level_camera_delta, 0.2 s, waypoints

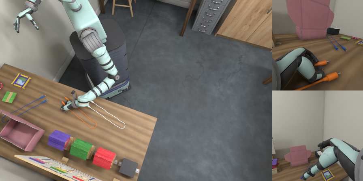R -613 768 696, 17 63 -76, -88 -26 -41, 81, tips 13 -10 103, 18 89 104, 3 90 105. L -527 1211 394, -60 65 47, 61 0 79, 4, tips 15 -27 90, 15 -52 91, 5 -36 62. Base. Camera 1210, 0 92 38, 100 0 0

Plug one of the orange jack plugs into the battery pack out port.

R499500498 L499503501501500501497t499496500i500501500m500500501 B500500500
